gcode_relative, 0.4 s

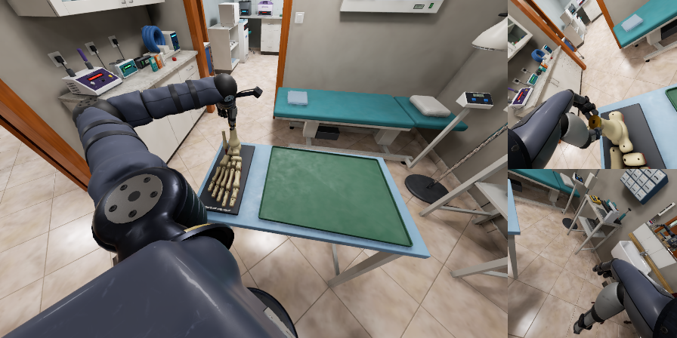R 384 -492 285, 0 0 -100, 99 -17 0, 96, tips 15 -12 123, 21 106 124, 4 106 125, -13 107 122, -28 104 102. L 421 594 196, 0 4 -100, -51 -86 -3, 21, tips 15 -30 124, 24 -66 125, 6 -66 125, -10 -41 59, -20 -38 56. Base. Head 51 48. Camera 100 61 592, 43 52 -74, 77 -63 0

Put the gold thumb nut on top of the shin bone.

T2 G91 G1 X-0.1 Y-0.3 Z-1.8 A-0.7 B-0.1 C0.0 S6.4
